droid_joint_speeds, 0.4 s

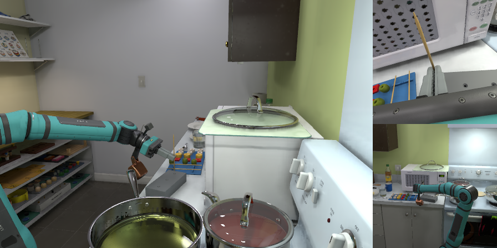R joints -46 -19 123 -70 56 -88, 532 240 110, 89 -21 -41, -23 -97 0, 3. Base. Camera 642 -783 491, -5 97 -23, 100 5 -2

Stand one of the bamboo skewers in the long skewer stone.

[0.00, 0.01, 0.05, -0.04, -0.01, 0.07, 1.00, 0.000, 0.000, 0.000]
